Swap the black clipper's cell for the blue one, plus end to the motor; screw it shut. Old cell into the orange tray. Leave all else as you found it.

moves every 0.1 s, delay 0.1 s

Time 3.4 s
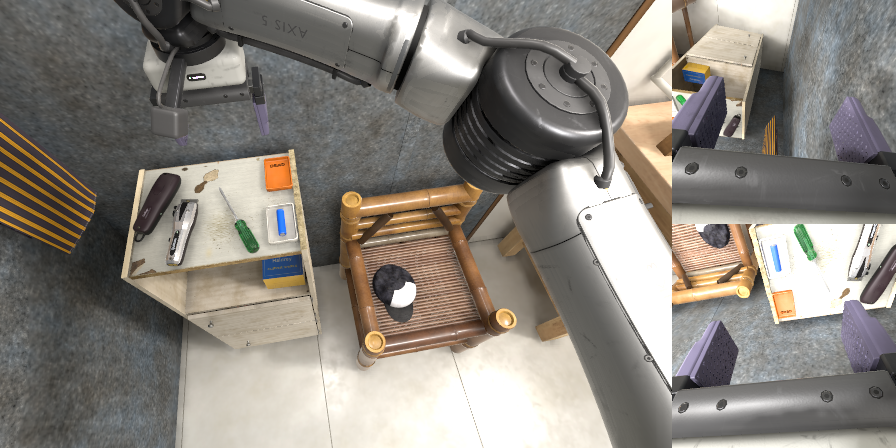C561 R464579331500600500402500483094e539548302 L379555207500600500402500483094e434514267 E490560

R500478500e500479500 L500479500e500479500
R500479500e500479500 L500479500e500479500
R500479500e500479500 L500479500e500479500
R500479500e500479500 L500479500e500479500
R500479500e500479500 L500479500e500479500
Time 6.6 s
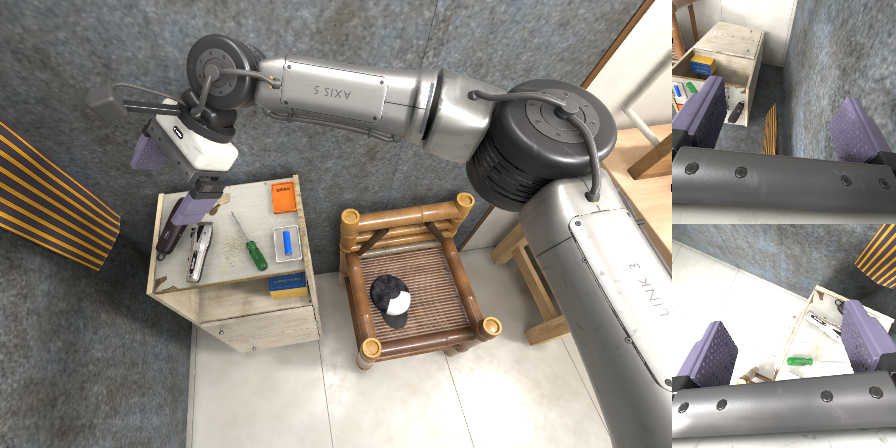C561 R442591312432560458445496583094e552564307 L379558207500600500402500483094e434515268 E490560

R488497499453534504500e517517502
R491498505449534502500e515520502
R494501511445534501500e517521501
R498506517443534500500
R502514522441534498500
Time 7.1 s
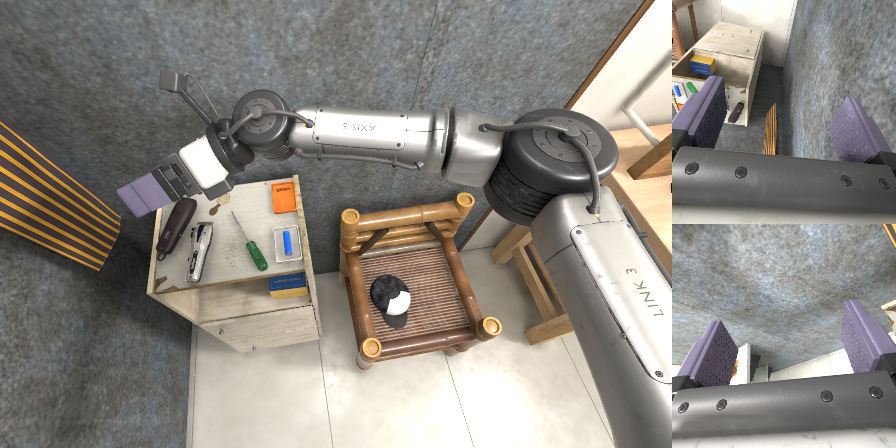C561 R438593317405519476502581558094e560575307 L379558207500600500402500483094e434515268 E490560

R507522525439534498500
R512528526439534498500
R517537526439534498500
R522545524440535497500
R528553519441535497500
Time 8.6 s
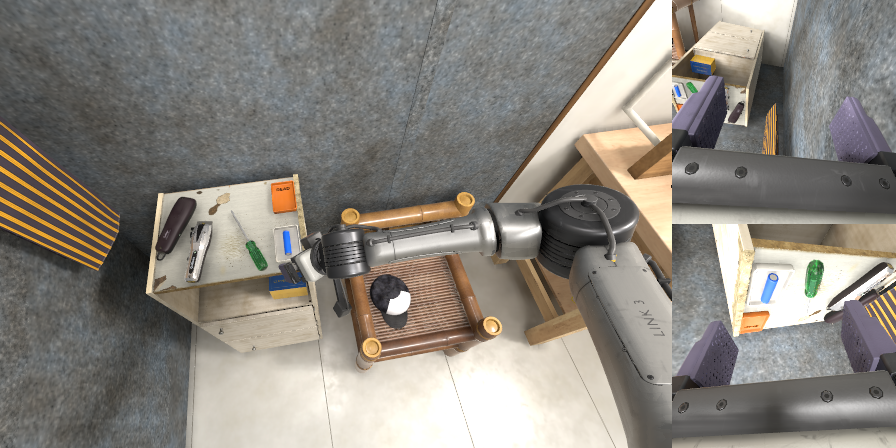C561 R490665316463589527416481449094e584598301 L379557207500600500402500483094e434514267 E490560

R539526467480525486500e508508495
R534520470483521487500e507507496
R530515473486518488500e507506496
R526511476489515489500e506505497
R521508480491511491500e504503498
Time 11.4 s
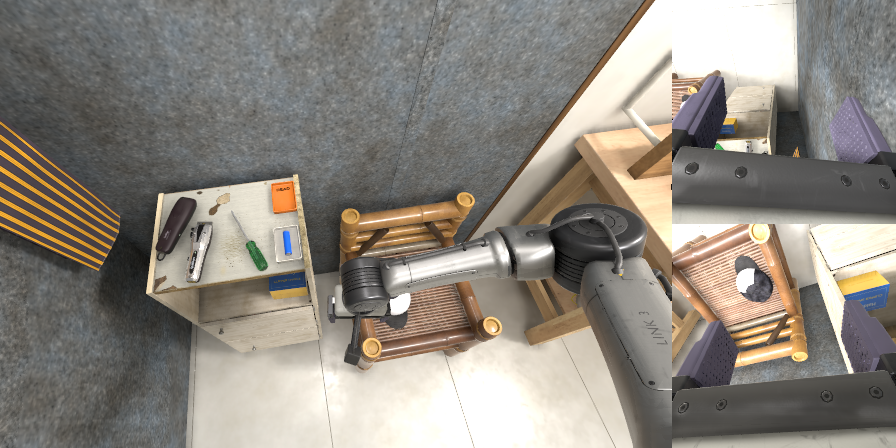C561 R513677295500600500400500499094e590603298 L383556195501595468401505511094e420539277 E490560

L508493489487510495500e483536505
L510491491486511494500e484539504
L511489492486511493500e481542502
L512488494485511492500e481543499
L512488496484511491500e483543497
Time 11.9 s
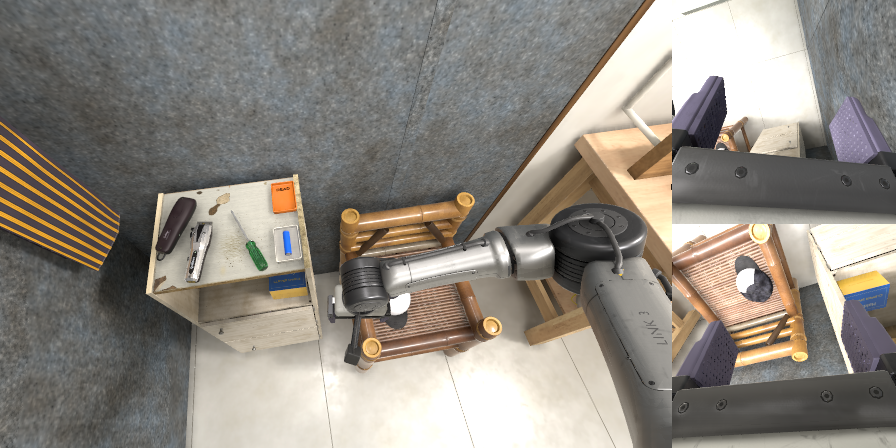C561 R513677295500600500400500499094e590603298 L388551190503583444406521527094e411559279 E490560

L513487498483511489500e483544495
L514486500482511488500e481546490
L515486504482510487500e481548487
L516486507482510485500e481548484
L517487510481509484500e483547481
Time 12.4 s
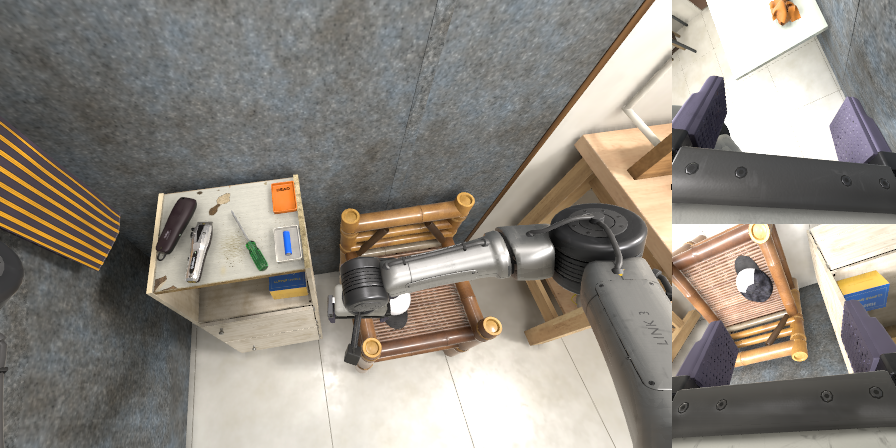C561 R513677295500600500400500499094e590603298 L396544191505560420420550533094e402584273 E490560

L518488513480509483500e483547477
L518490516480508482500e483546473
L518492519480506481500e483545470
L519494522479504480500e484542466
L519497524479503479500e485541463
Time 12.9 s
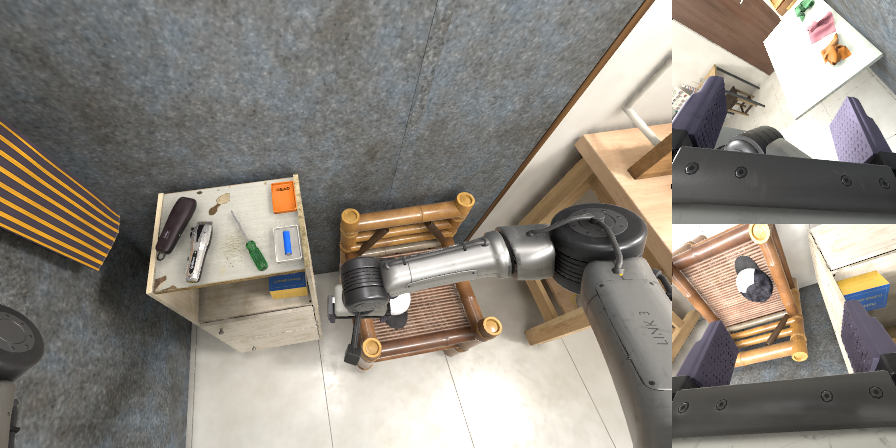C561 R513677295500600500400500499094e590603298 L407538202508520402450585513094e393608259 E490560

L519501525479502478500e486538460
L518504526478500478500e486535457
L518505528475499481500e486531455
L517503532469500487500e485526451
L516495541457505501500e483520448
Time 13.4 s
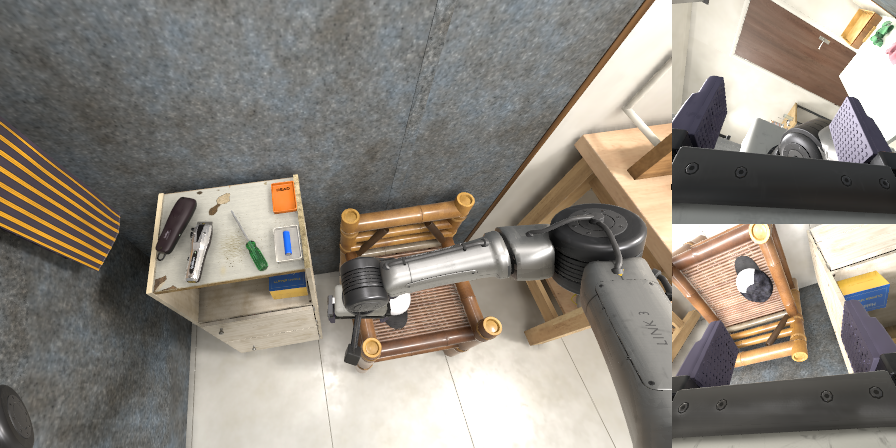C561 R513677295500600500400500499094e590603298 L415540215507476403478594475094e386625236 E490560

L514485555445518520500
L512481565444532532500e483502463
L512484566451541533500e486496476
L513490562457545529500e489494483
L515497559461547524500e490494487
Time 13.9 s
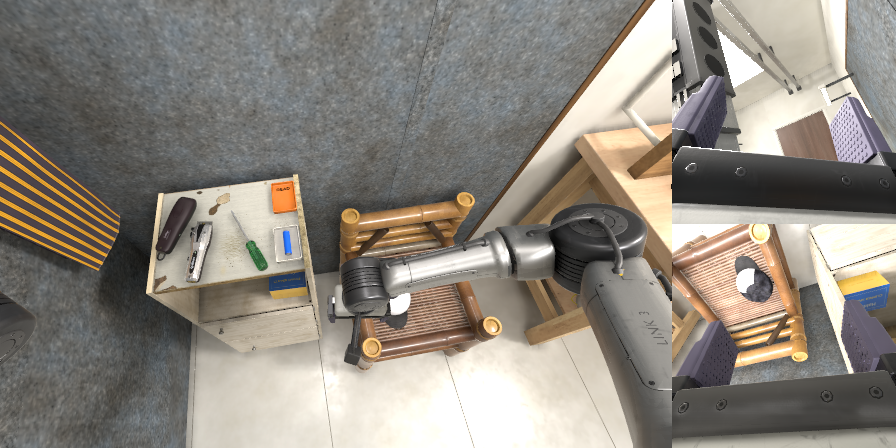C561 R513677295500600500400500499094e590603298 L423533249501406465414517452094e379627219 E490560

L517505557462549519500e491493489
L520513556462550514500e491493490
L522520553462550510500e492493490
L525528549462550506500e492493491
L527534545461549502500e492492492
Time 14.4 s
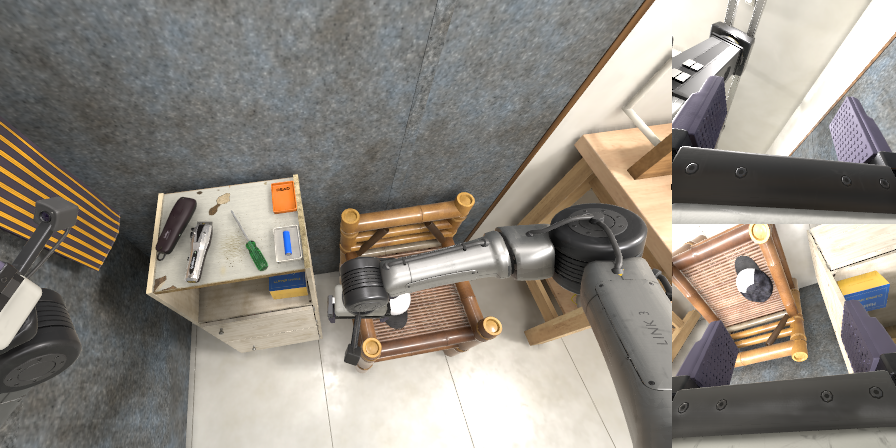C561 R513677295500600500400500499094e590603298 L435544277517405526408493538094e374623214 E490560

L529540540459548499500e492492492
L530544534459546496500e493492493
L532547527459544495500e494493494
L534548521459541494500
L535549515459538495500
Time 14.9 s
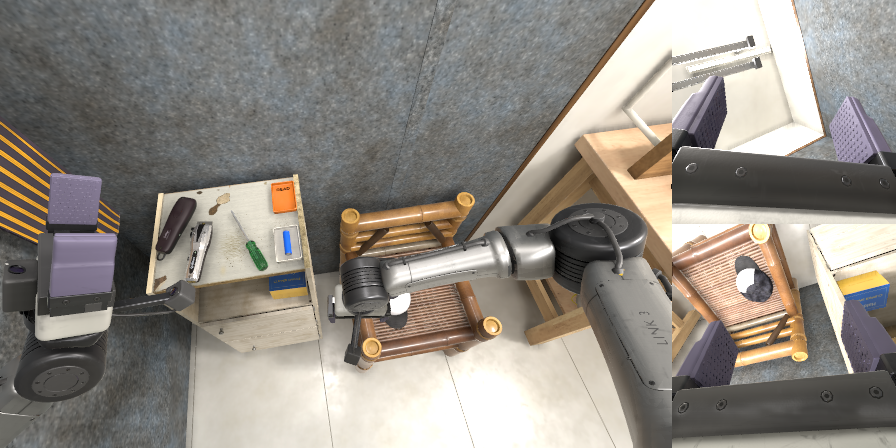C561 R513677295500600500400500499094e590603298 L452568292548437561461547579094e371620211 E490560

L536549509460535497500
L535548504461532499500
L533544500465528502500e499495509
L530540498470524506500e500495512
L526536498474519509500e502496514
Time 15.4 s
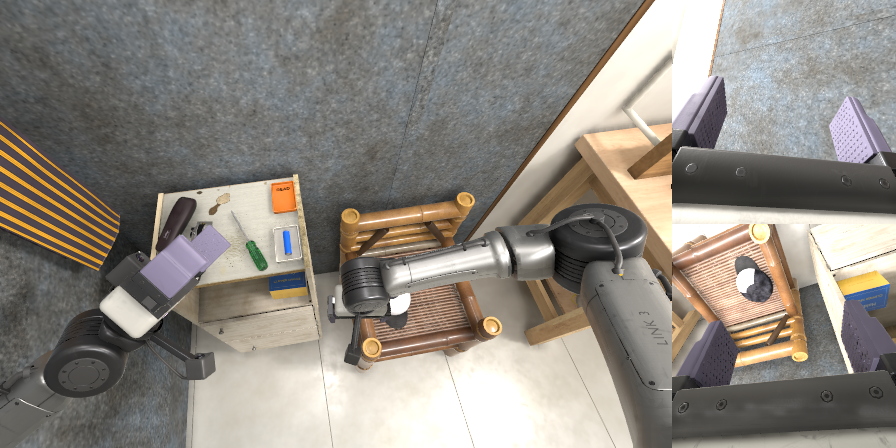C561 R513677295500600500400500499094e590603298 L469592293581478555492588546094e371619214 E490560

L522532497478516511500e503497515
R500500500 L517531499481513513500e503497516
L513530499483511514500e503498516
L510528500484509515500e504497516
L507526500485506515500e504497516
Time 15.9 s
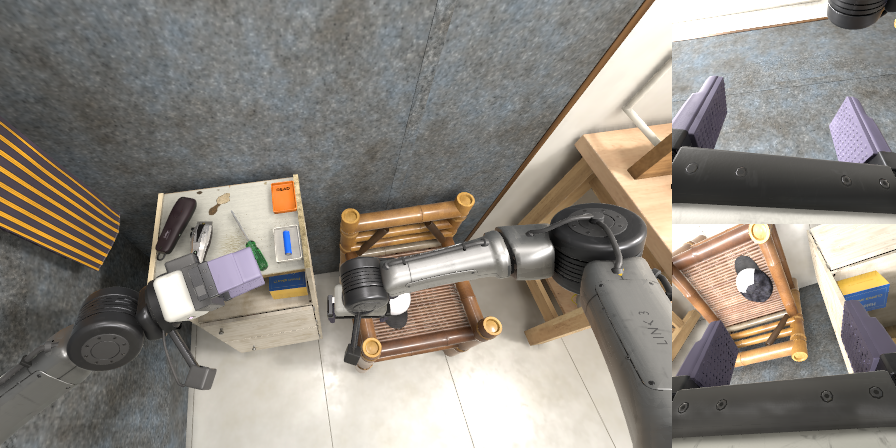C561 R513677295500600500400500499094e590603298 L476607292591512540479596521094e373618222 E490560

L504525501486505514500e504497515
L501524501487503514500e504497514
L500522501488502514500e504496513
L498520502489501513500e504496513
L496518503490500512500e504497512
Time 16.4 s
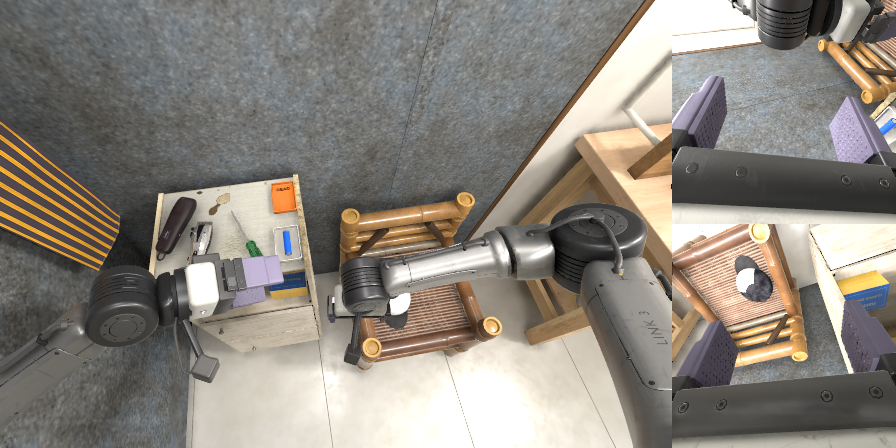C561 R513677295500600500400500499094e590603298 L477619293586542529456590500094e375616229 E490560

L495516502490499512500e504497511
L495514502491499511500
L495512502493498510500
L494511502494498509500
L495509502494498508500
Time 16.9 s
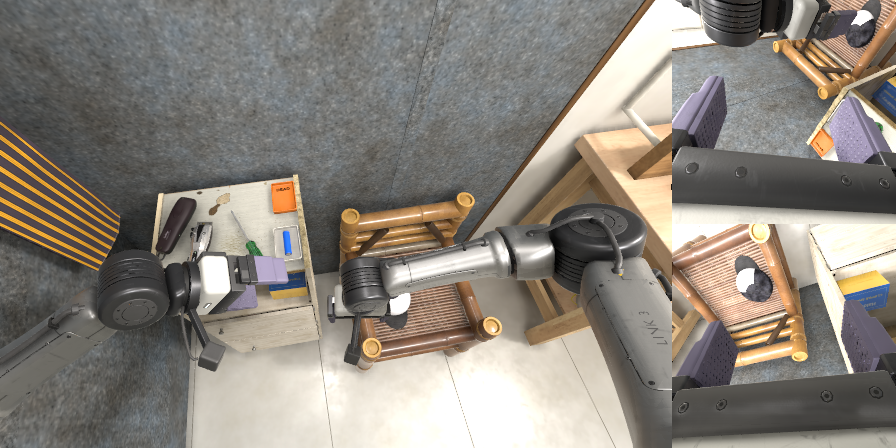C561 R513677295500600500400500499094e590603298 L474626294575562523440579486094e376614234 E490560

L495507502495498507500
L496506502497499506500
L496505501497499504500
L498503500498499503500e502502502
L499501500
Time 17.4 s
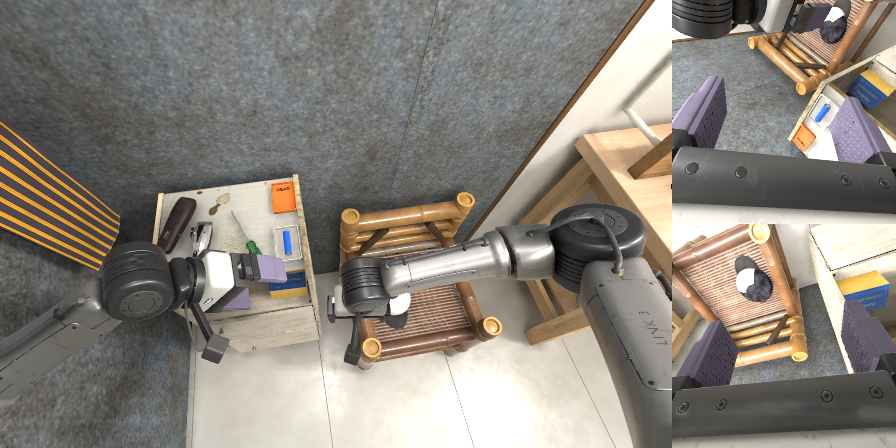C561 R513677295500600500400500499094e590603298 L472629294568570521433571480094e377613236 E490560

L500501500500500501500
hold
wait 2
B503500505
B511500515
L499499501 B523500530
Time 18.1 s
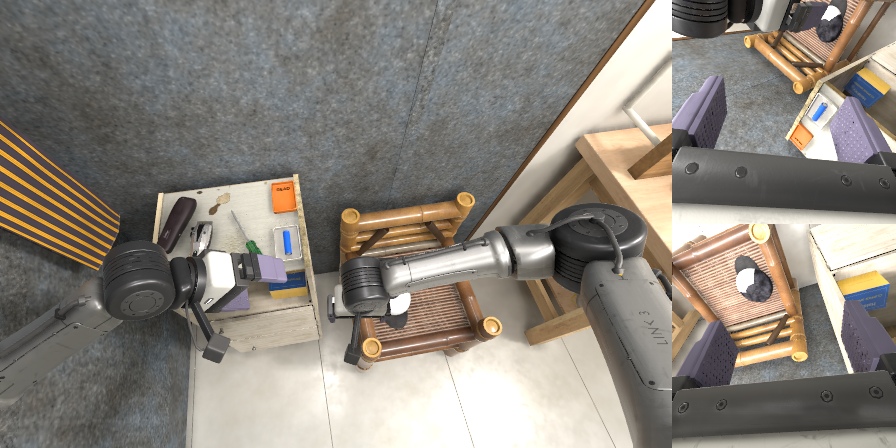C561 R513677295500600500400500499094e589602298 L472629294568571521432571479094e377613236 E490560

B534499544
B543497556
B549496565
B554493572
B557489576
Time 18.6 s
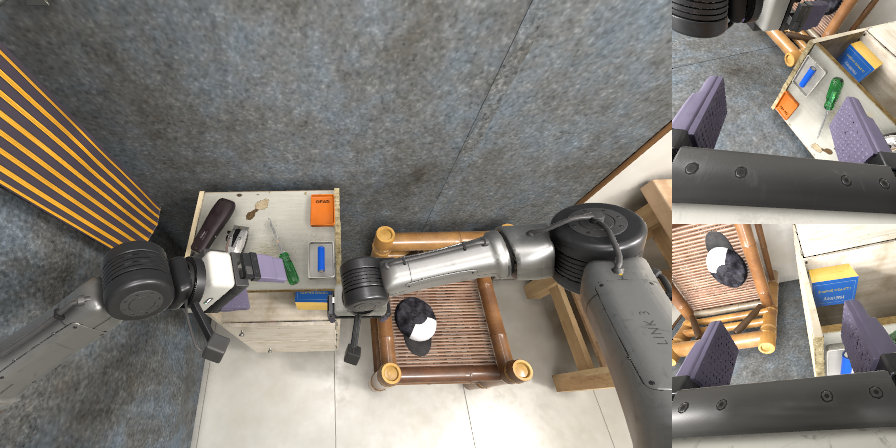C561 R513676295500600500400500499094e587603303 L472629294568571521432571480094e376613235 E490560

B558486577
B555484574
B549483569
B542482561
B534483550
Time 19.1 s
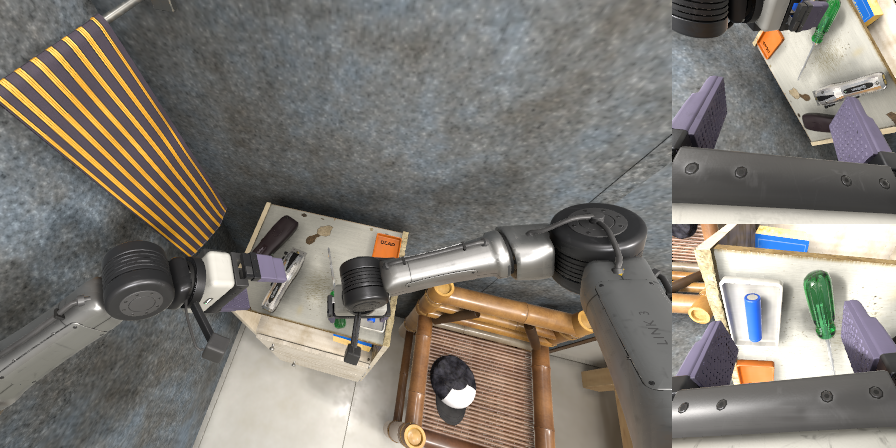C561 R512676295500600500400500499094e590603298 L472629295568571521432571480094e377613236 E490560

B525487538
B515492524
B506496511
hold
hold
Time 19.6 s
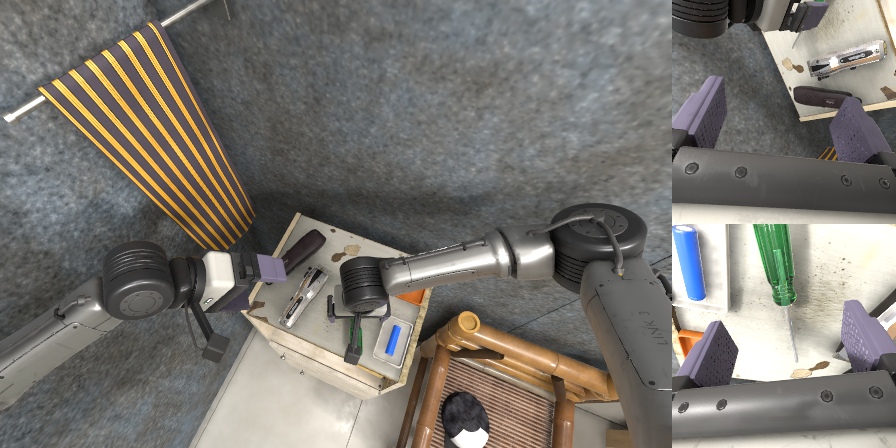C561 R513676295500600500400500499094e589603298 L472629294568571521432571480094e377613236 E490560

hold
hold
hold
R500502500500500500460
R500504500500500500460
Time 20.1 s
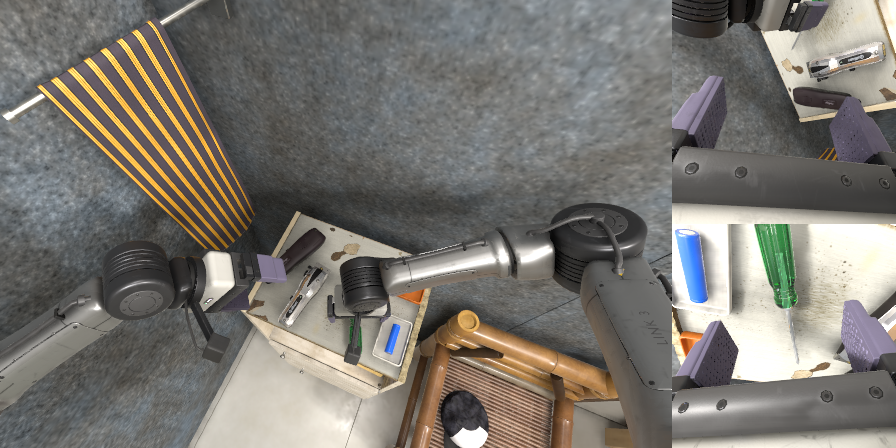C561 R513677295500600500400500499094e590603298 L472629294568571521432571480094e377613236 E490560

R500507500500500500460
R500510501
R499512502500500500460
R499512501
R500512501
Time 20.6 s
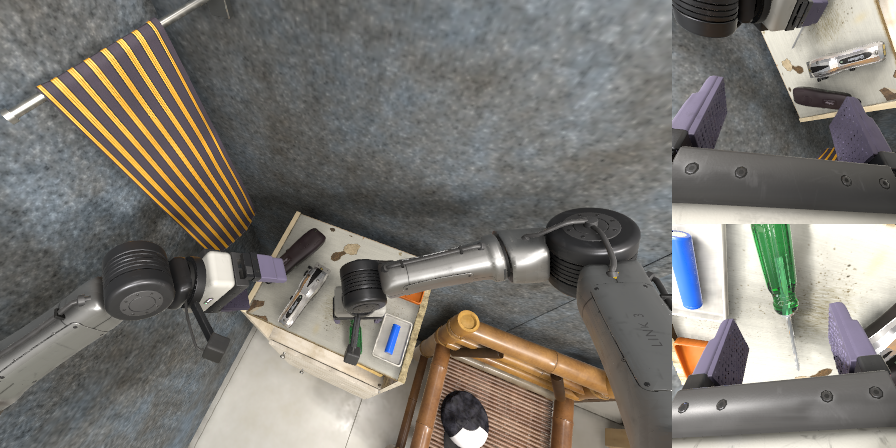C561 R512682296500600500400500499059e588606297 L472629294568571521432571480094e377613236 E490560

R500513501
R500514501
R499514501
R500514500
R500514500
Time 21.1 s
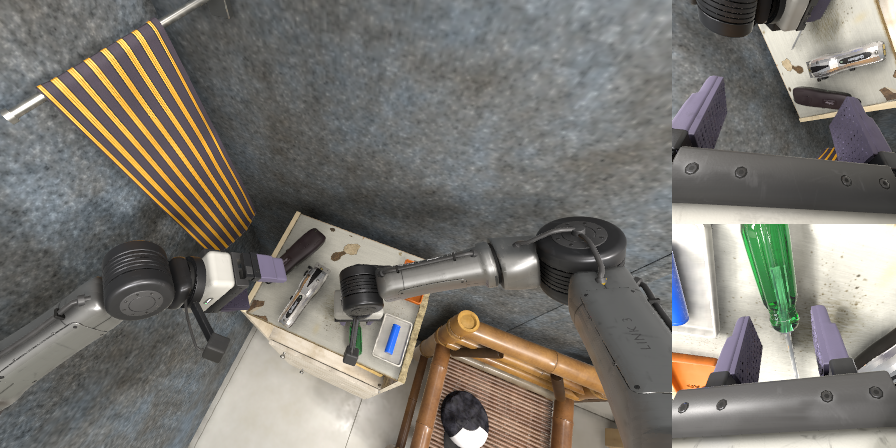C561 R512688296500600500400500499046e587610296 L472629294568571521432571480094e377613236 E490560

R500511500
R500507500
R500503500
R500501500
hold
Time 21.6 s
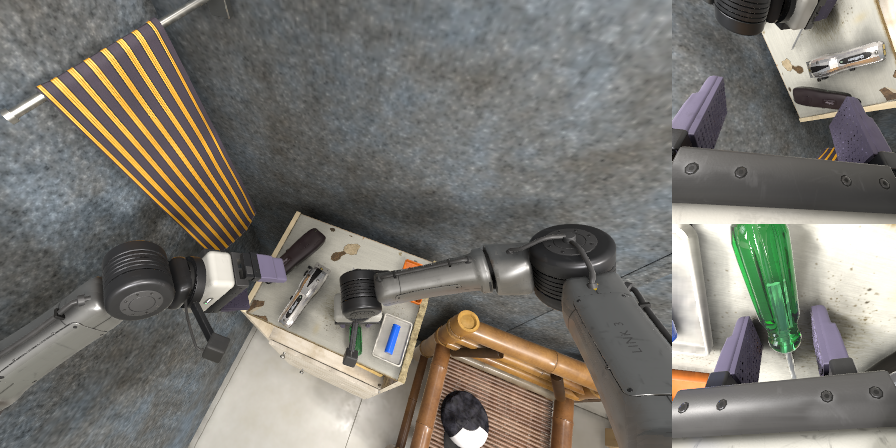C561 R512693296500600500400500499046e586612295 L472629294568571521432571480094e377613236 E490560

R500500500500500500460
R500500500500500500460
R500500500500500500460
R500500500500500500460
R500500500500500500466
hold
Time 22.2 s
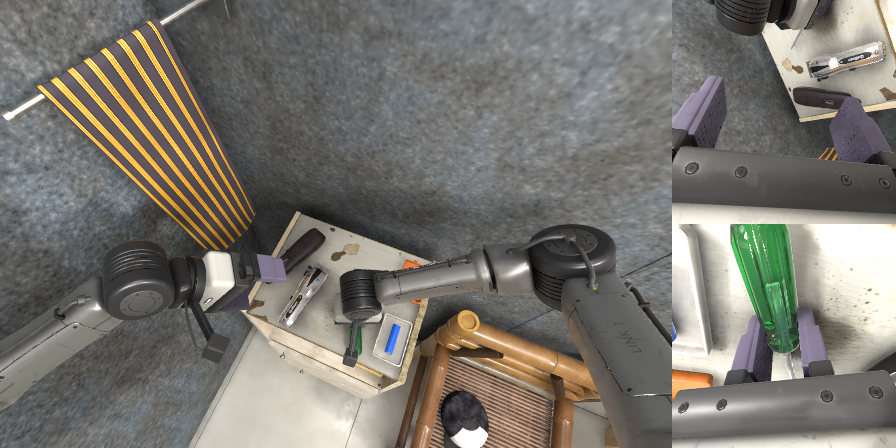C561 R512693296500600500400500499025e586612295 L472629294568571521432571480094e377613236 E490560

hold
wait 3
R500495500e499495503
R500489500
R500481501500501500500
R501475501499502501500
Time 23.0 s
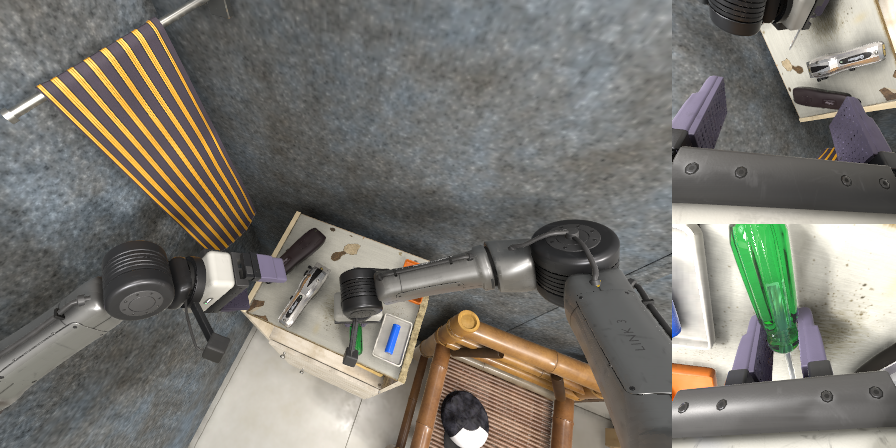C561 R512688296500600500400500499024e587609296 L472629294568571521432571480094e377613236 E490560

R502473501496507503500
R504474503493512505500
R505477504490517507500
R505479505487521508500e523493494 L500500500500500500460
R506481506486524509500e524495492 L501500500500500500460
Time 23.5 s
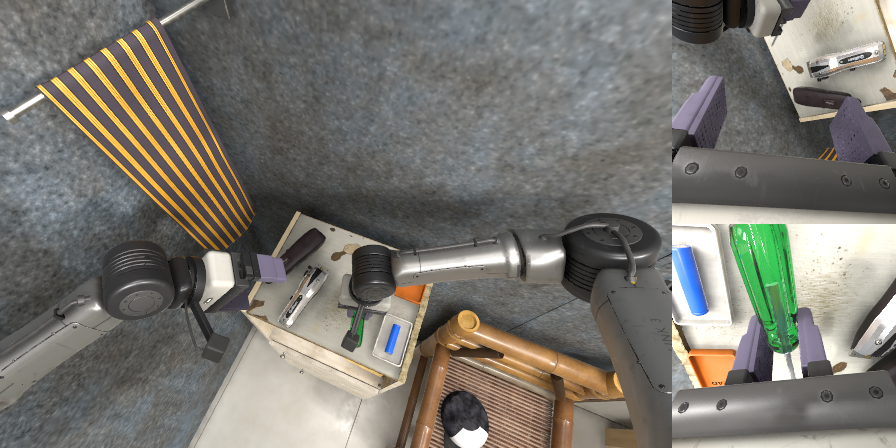C561 R514675298489599487403492524024e597604295 L472629294568571521432571480094e377613236 E490560

R505481507486524510500e526496490 L503501501500500500460
R506481506486524510500 L510501502500500500460
R506480506487524510500 L518502504500500500463
R506480507487524510500 L530503506
R506480508487524510500 L538504508
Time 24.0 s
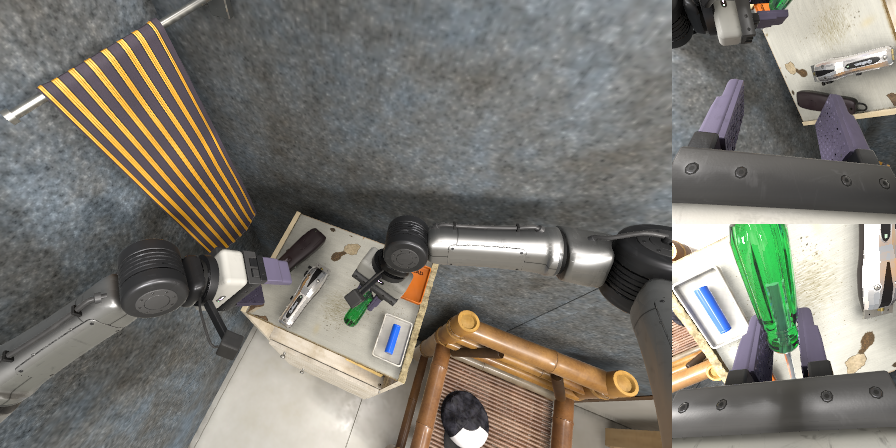C561 R517665301463589475425487565024e610603289 L480630296568571521432571480056e383616241 E490560

R506480508486524510500 L543504509500499500500
R506480508486524510500 L543505509
R505481507487523509500 L540504508
R505482507489521509500 L535503507
R503486505491515507500 L525502505
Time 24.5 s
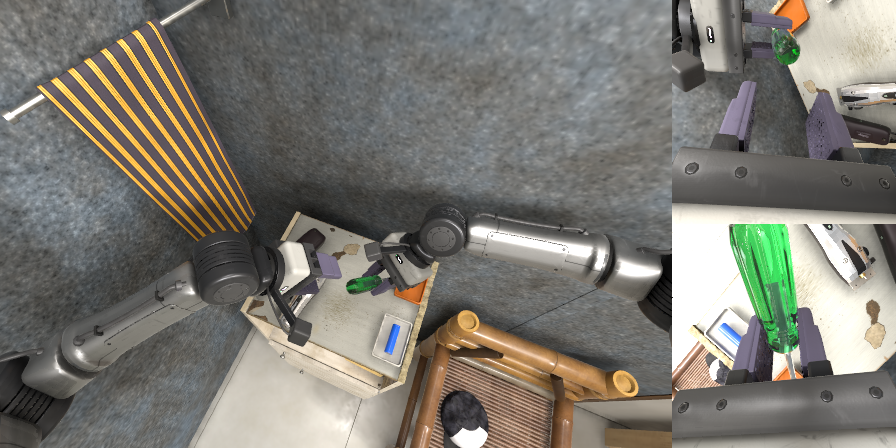C561 R520655305438575477461496592024e621603281 L501632300567571521432571479046e400622254 E490560

R502491504494510505500 L515502503
R500496502497505502500 L506501501
hold
R500500500500500500500 L500500500
hold
L501500500
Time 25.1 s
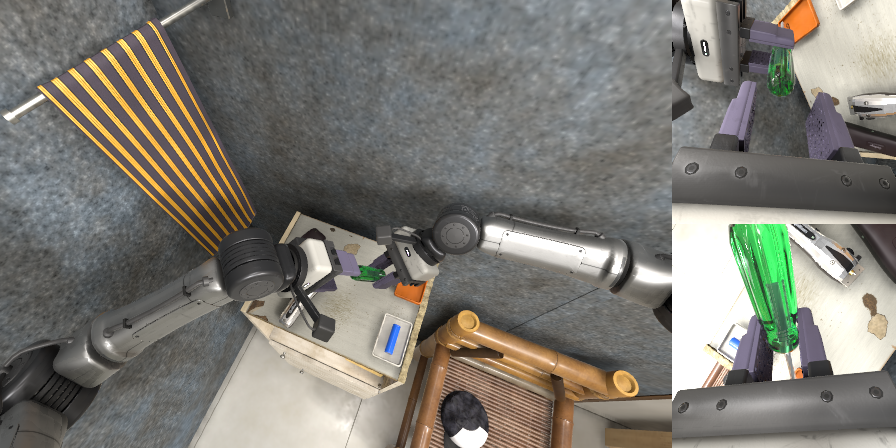C561 R521653306433571479470500595024e623603279 L505633301567571521432571479046e403623256 E490560

L503502501
L505505502499500500500
L510509504499500499500
L513512505
L515515505
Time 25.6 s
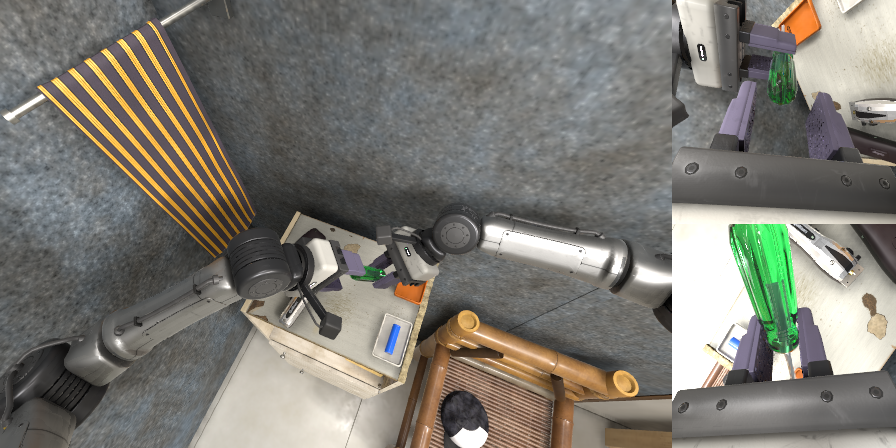C561 R521653306433571479470500595024e623603279 L509636303568570521433571478046e407625257 E490560

L516514505500500499500
L515514505
L513513504
L510511503
L509509503e507501504
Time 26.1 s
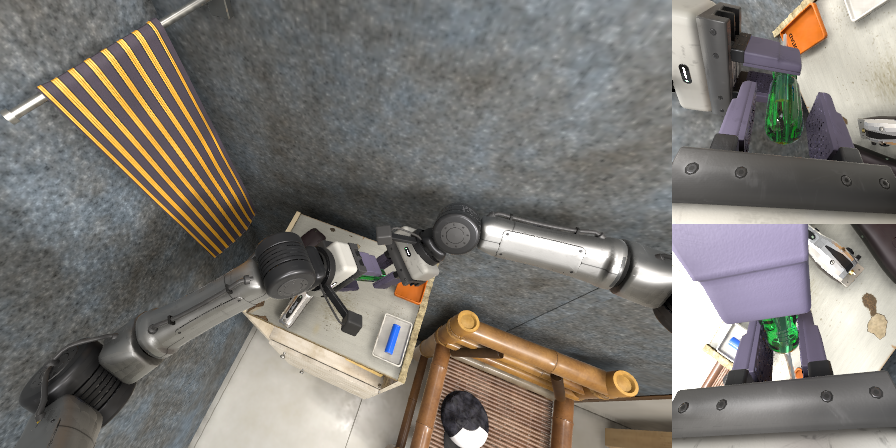C561 R521653306433571479470500595024e623603279 L516643305569570520434572478046e414629258 E490560

Re500497502 L507507502e505500504
L504504502e504500502
L502501501
hold
hold
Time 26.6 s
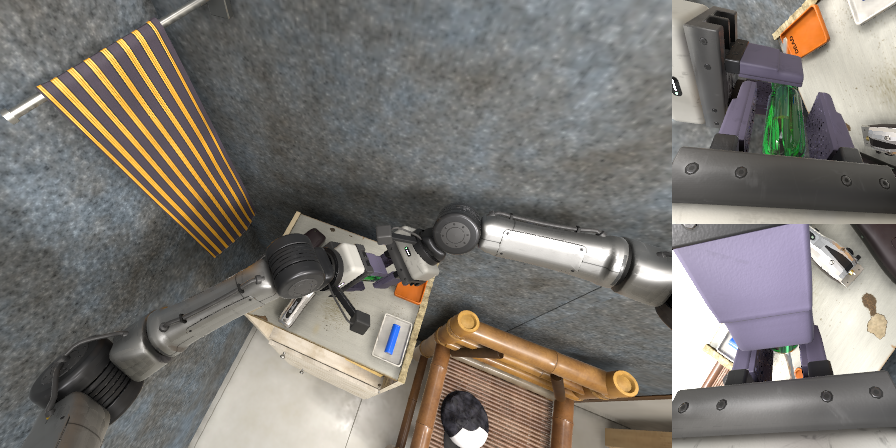C561 R521652306433571479470500595024e623602280 L518645306569570521434572478046e415629259 E490560

L500500500500500500460
L500500500500500500460
L500500500500500500460
hold
L500500500500500500462
hold
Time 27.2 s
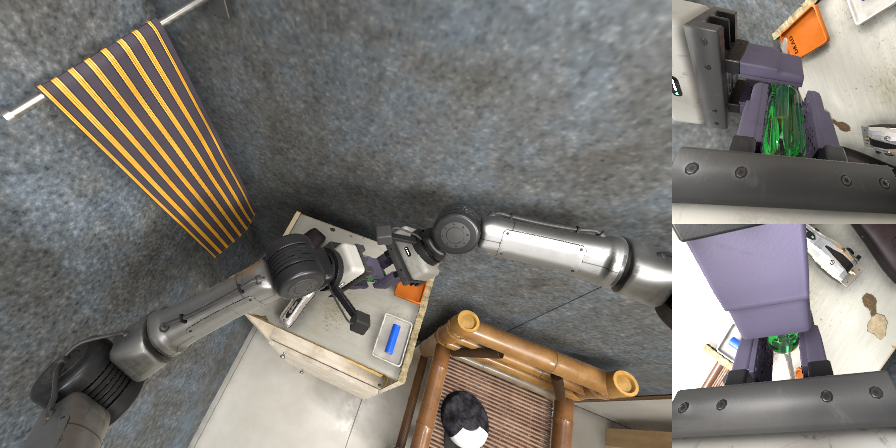C561 R521652306433571479470500595024e623602280 L518645306568570521433571478028e415629258 E490560

hold
hold
R500500500500500500526
hold
hold
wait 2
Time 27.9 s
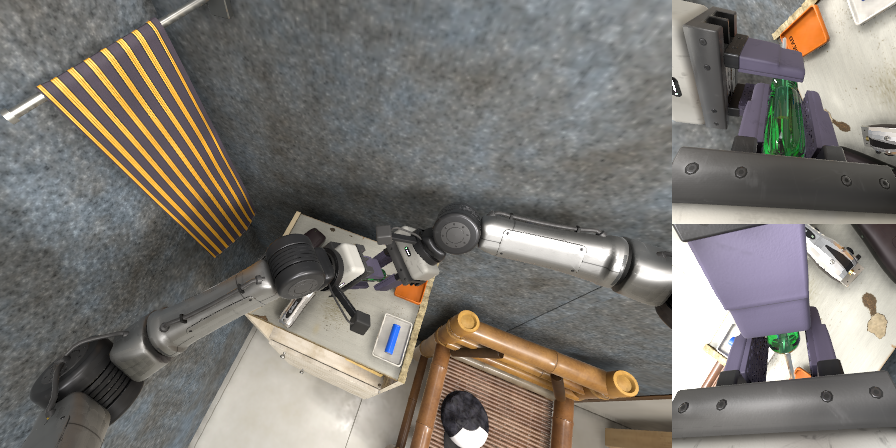C561 R521652306433571479470500595043e623602280 L518645306569570521434572478028e415629258 E490560

hold
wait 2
R503497501
R507492502
R513486504
R517482505 L500500500500501500500
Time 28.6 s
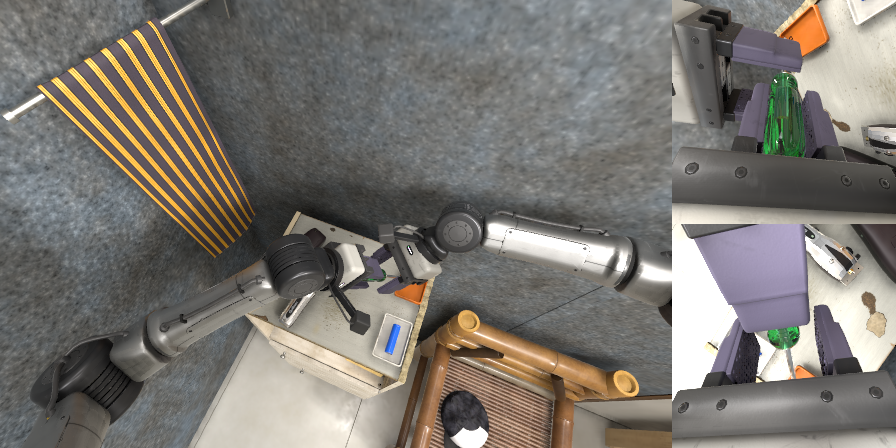C561 R522650307433571479470500595050e625600279 L518645306569570521434572478028e415629258 E490560

R517482505 L498499501500502502500
R515485505 L496497504500504504500
R509490504 L490493511501508508500
R505495502 L484490517502514512500
R501498501 L479487522503519517500
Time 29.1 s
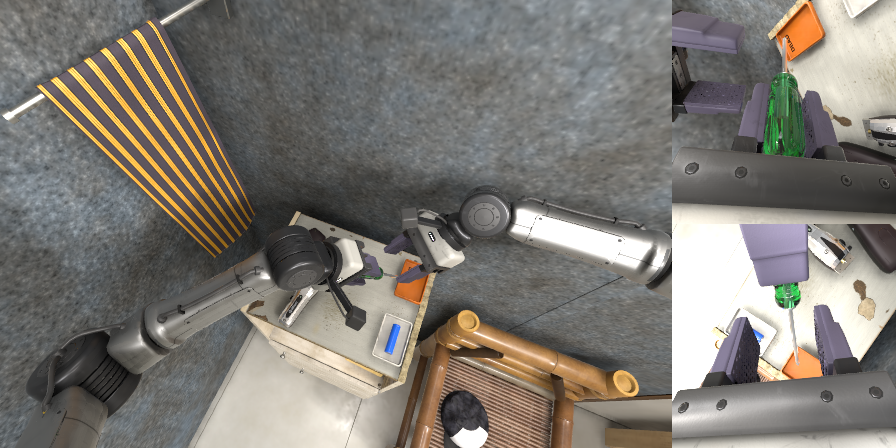C561 R530643309433571479470500595050e629596276 L515643309564575515426566486028e415622264 E490560

L476485525504522520500
L474483527504523521500
L473483527504524521500
L473483528504524521500
R499501500 L473483528504524521500
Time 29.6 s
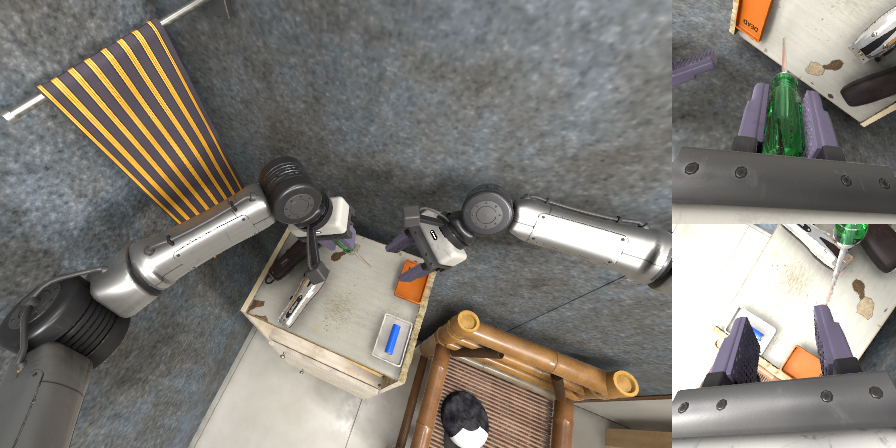C561 R530643309433571479470500595050e629596276 L502635322536593500409535524028e419601277 E490560

R496502500502497499500 L474483528504524520500
R491505500504494497460 L475485527505525519500
R481510500507488494460 L479490524505529515500
R471514501511482491460 L485496520504534511500
R463518502514476489500 L491503515503539506500
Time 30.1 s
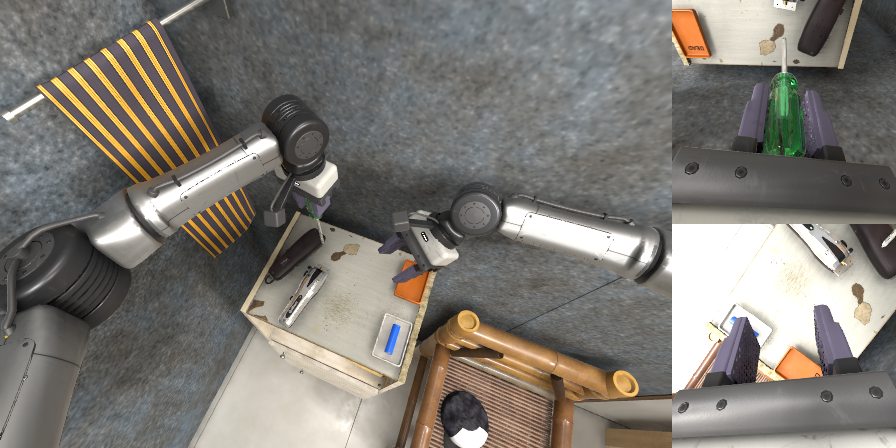C561 R524646309440577476458495591050e620598283 L490628336504600498426504567028e426586283 E490560

R460520502515474487500e447501535 L496507512502543502500e507494503
R459520502516473486460 L498511510501545500500e506498502
R459519503517473486466 L499511510500546500500e507500501
R459520504517474487500 L499512509500546500500e507501501
R459520504516474487500 L499511509500546499500e507502501
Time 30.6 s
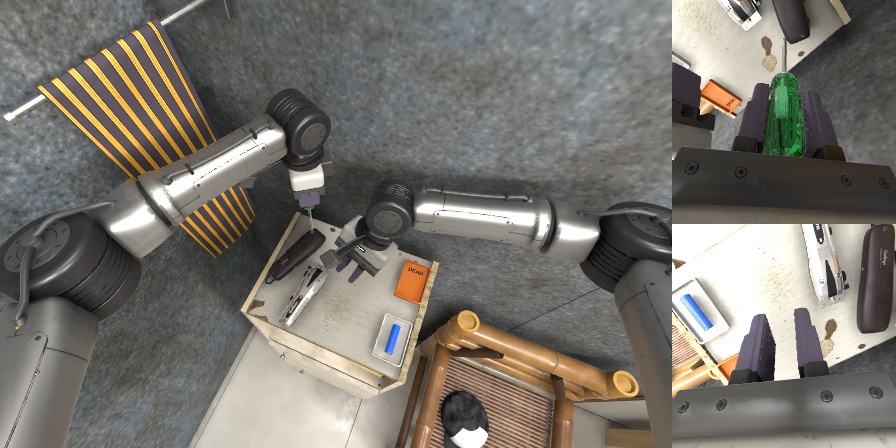C561 R503656311472594479419489558012e590598299 L488633342500600499495501600028e431585284 E490560

R459519504516473487500 L498511510501546499500e506502501
R461517505517473488500 L498511509501545500500e507503501
R469515507519474492500 L499511508501541500500e507502501
R479513509520475496500 L500512507500535500500e507501500
R488511511521475500500 L500511505500524500500e506504500
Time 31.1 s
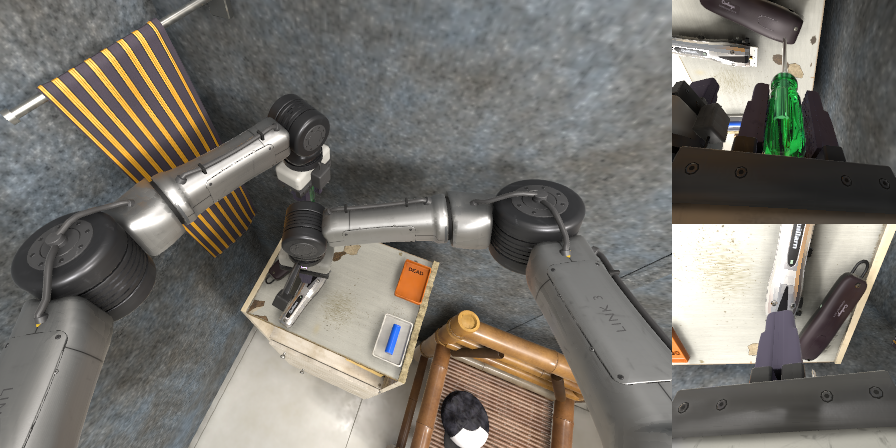C561 R483666314496600507400496506000e563596304 L487640347500600499571500570028e434587285 E490560

R493508512521475503500 L500510503500513500500e505506500
R496506512521475505500 L500509501500505500500e502505499
R497506512521475506500 L500506500e501503500
R497506512521476505500 L500502500e500500500
R496505510519478505500
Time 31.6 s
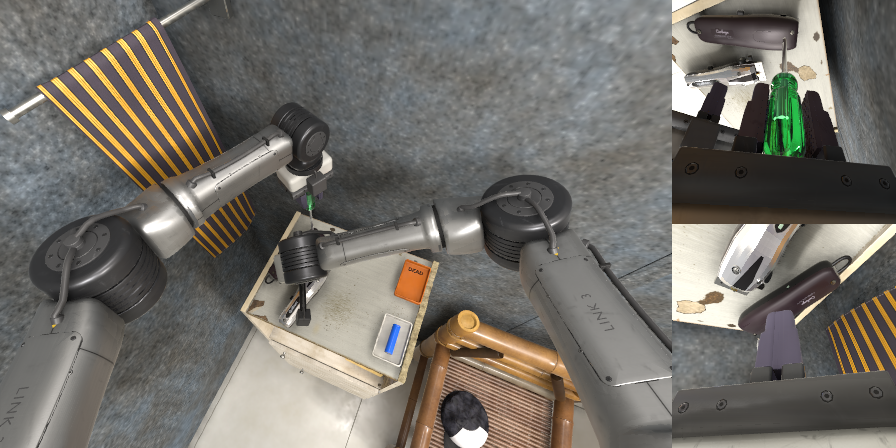C561 R480670321478590539409496459000e565596304 L487644347500600499579500561028e436589284 E490560

R497503507514483504500
R499502505509488502500
R499501503505494501500
hold
hold
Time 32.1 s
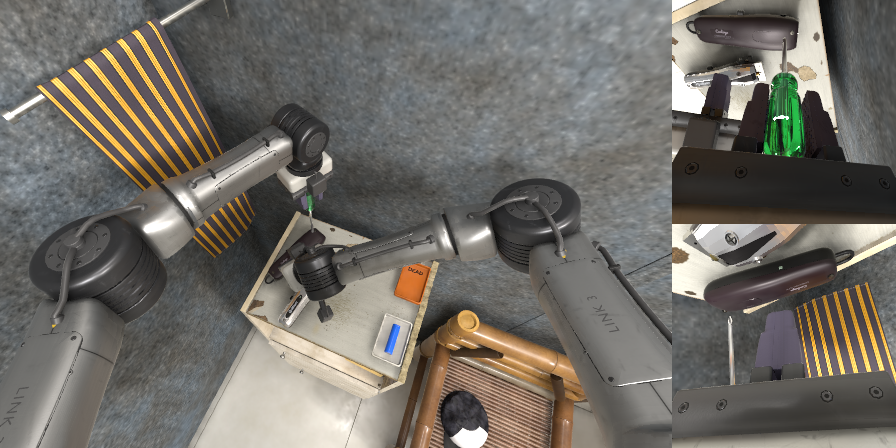C561 R479671323467582547419500442000e568597304 L487644347500600499579500561028e436588285 E490560

hold
R499502507 L501500502
R497505515 L501500503
R495509526e490501500 L503500505
R493512532e485501500 L503500506
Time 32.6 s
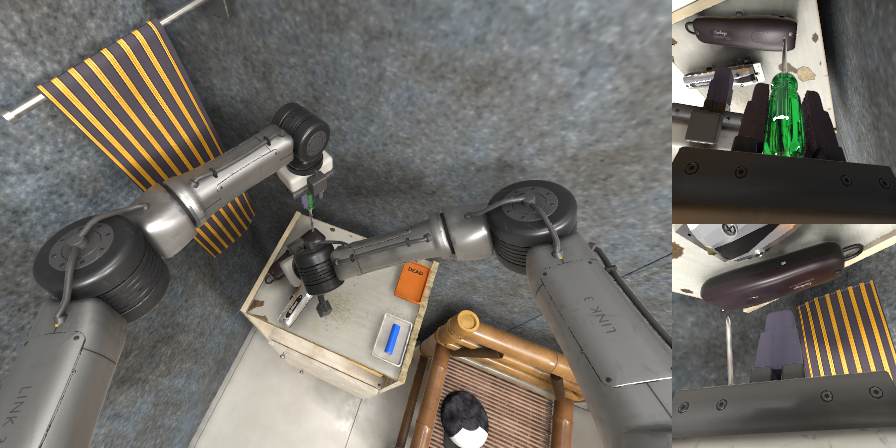C561 R478674330467582547418500442000e566598304 L488644349500600499579501561028e437588285 E490560

R493513531e484503499 L503500505
R493513523e485506498 L502499504
R494513513e488507497
R495512504e491508497
R497510501e495508497 L500500500
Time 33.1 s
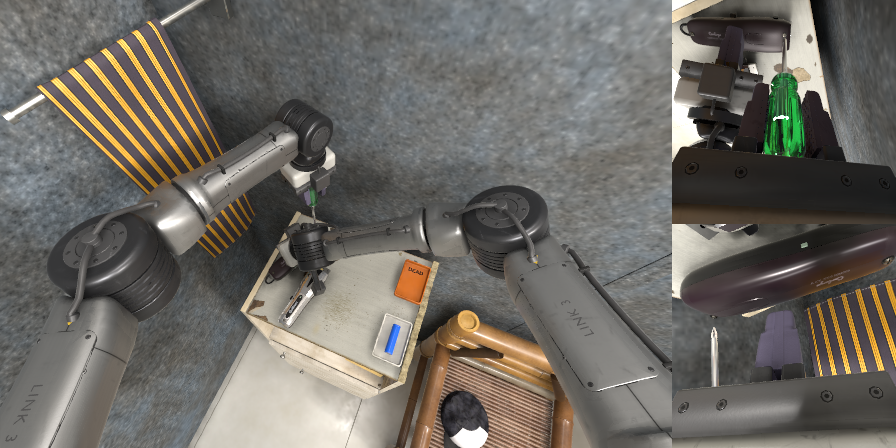C561 R475680339467582547418500442000e559600302 L488644350500600499579500561028e440588285 E490560

R498508500e497505498
R500506500
R500505500
R500504500
hold
hold
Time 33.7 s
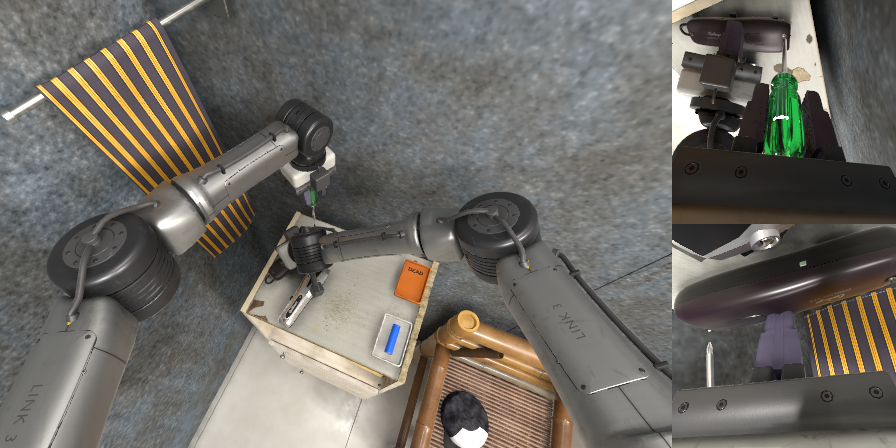C561 R474682339467582547418500442000e558602302 L488644350500600499579500561028e440588285 E490560

L500502499
L499505499
L499507499
L499508499
L500507499
L500505500
